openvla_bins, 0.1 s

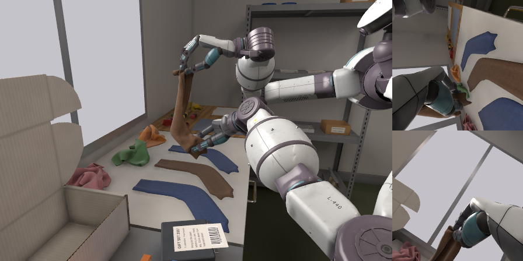R -31 -209 831, -70 64 31, -70 -71 -12, 0, tips 22 51 151, 29 69 155, 6 65 152. L 1 58 868, -82 55 16, 2 31 -95, 0, tips 21 -48 154, 34 -62 155, 6 -61 154. Base. Camera 1273, 1 -95 -31

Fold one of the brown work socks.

127 132 139 127 131 123 0 128 128 128 128 128 128 128 128 128 131 127 128 127 130 124 0 128 128 128 128 128 128 128 128 128 128 128 128
